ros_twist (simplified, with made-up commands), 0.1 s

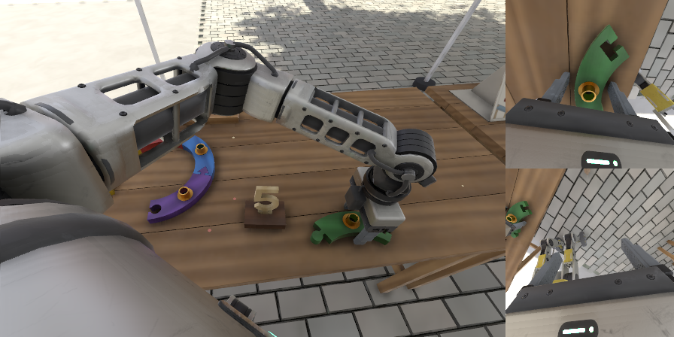R 306 -352 287, 0 0 -100, 0 -100 0, 110. L 403 -40 19, -1 0 -100, -87 -50 1, 72. Base. Head 31 50. Camera 106 40 456, 55 33 -77, 52 -85 0

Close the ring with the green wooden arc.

right_twist: {linear: {x: 0.000, y: 0.000, z: 0.000}, angular: {x: 0.00, y: 0.00, z: 0.00}}
right_gripper: {position: 0.110}
left_twist: {linear: {x: 0.002, y: 0.001, z: -0.007}, angular: {x: 0.00, y: 0.00, z: 0.00}}
left_gripper: {position: 0.072}
cmd_vel: {linear: {x: 0.000, y: 0.000}, angular: {z: 0.00}}
head: {pan: 0.00, tilt: 0.00}
